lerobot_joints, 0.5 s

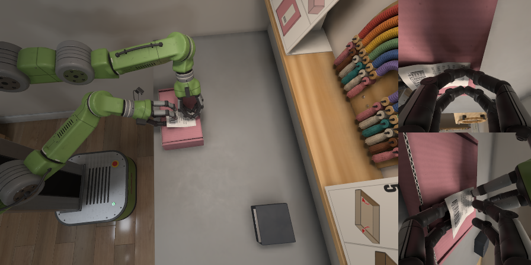R joints -45 0 58 41 -21 -71 72, 617 140 107, 82 2 -58, 58 2 82, 33, tips 19 -29 146, 18 21 146, -18 21 146, -18 -24 146. L joints 6 50 19 26 65 -115 -145, 696 147 97, 5 -45 -89, 100 3 5, 0, tips 18 7 144, 18 -6 144, -18 -7 145, -18 7 145. Torso joints 645. Base. Camera 706 -198 799, 1 35 -94, 99 -10 -2
{"right_j1.pos": -45.2, "right_j2.pos": 0.1, "right_j3.pos": 57.6, "right_j4.pos": 40.8, "right_j5.pos": -21.4, "right_j6.pos": -70.7, "right_j7.pos": 71.7, "right_grip.pos": 27, "right_thumb_x.pos": 18.8, "right_thumb_y.pos": -28.7, "right_thumb_z.pos": 145.7, "right_index_x.pos": 18.4, "right_index_y.pos": 20.7, "right_index_z.pos": 146.4, "right_middle_x.pos": -18.4, "right_middle_y.pos": 20.8, "right_middle_z.pos": 146.3, "right_ring_x.pos": -18.4, "right_ring_y.pos": -24.3, "right_ring_z.pos": 145.5, "left_j1.pos": 5.9, "left_j2.pos": 49.8, "left_j3.pos": 18.5, "left_j4.pos": 26.2, "left_j5.pos": 64.9, "left_j6.pos": -114.5, "left_j7.pos": -145.3, "left_grip.pos": 0, "left_thumb_x.pos": 17.9, "left_thumb_y.pos": 7.3, "left_thumb_z.pos": 144.1, "left_index_x.pos": 18.4, "left_index_y.pos": -5.6, "left_index_z.pos": 143.9, "left_middle_x.pos": -18.4, "left_middle_y.pos": -6.6, "left_middle_z.pos": 144.6, "left_ring_x.pos": -18.4, "left_ring_y.pos": 6.6, "left_ring_z.pos": 144.6, "t1.pos": 645.0, "forward.pos": 0.0, "left.pos": 0.0, "turn_left.pos": 0.0}

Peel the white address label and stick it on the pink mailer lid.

{"right_j1.pos": -45.2, "right_j2.pos": 0.0, "right_j3.pos": 57.6, "right_j4.pos": 40.7, "right_j5.pos": -21.2, "right_j6.pos": -70.6, "right_j7.pos": 71.8, "right_grip.pos": 0, "right_thumb_x.pos": 18.3, "right_thumb_y.pos": -12.2, "right_thumb_z.pos": 143.8, "right_index_x.pos": 18.4, "right_index_y.pos": 1.9, "right_index_z.pos": 141.4, "right_middle_x.pos": -18.4, "right_middle_y.pos": 1.4, "right_middle_z.pos": 141.0, "right_ring_x.pos": -18.4, "right_ring_y.pos": -5.5, "right_ring_z.pos": 142.0, "left_j1.pos": 5.9, "left_j2.pos": 50.3, "left_j3.pos": 17.3, "left_j4.pos": 25.6, "left_j5.pos": 64.8, "left_j6.pos": -113.9, "left_j7.pos": -146.0, "left_grip.pos": 0, "left_thumb_x.pos": 18.5, "left_thumb_y.pos": 5.8, "left_thumb_z.pos": 144.0, "left_index_x.pos": 18.4, "left_index_y.pos": -4.4, "left_index_z.pos": 144.0, "left_middle_x.pos": -18.4, "left_middle_y.pos": -4.1, "left_middle_z.pos": 143.4, "left_ring_x.pos": -18.4, "left_ring_y.pos": 4.1, "left_ring_z.pos": 143.4, "t1.pos": 644.5, "forward.pos": -0.1, "left.pos": -0.1, "turn_left.pos": 0.0}
